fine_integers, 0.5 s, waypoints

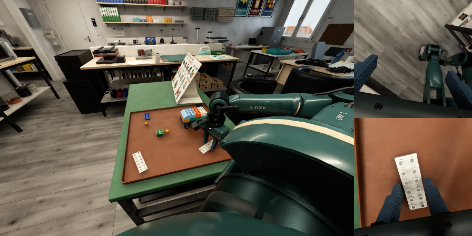R 247 -409 884, -1 0 -100, 99 -14 -1, 35. L 271 331 1023, 1 0 -100, 1 -100 0, 110. Base. Head -44 37. Camera 92 -60 1297, 57 -55 -60, -69 -72 0
24677,-40944,88438,-23626,-20570,68,3543,27147,33133,102332,31374,131,150,11000,0,0,0,-7661,6491

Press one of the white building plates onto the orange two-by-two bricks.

24701,-40930,88408,-23648,-20562,58,43,27147,33137,102325,31374,132,150,11000,1,3,0,-7651,6491
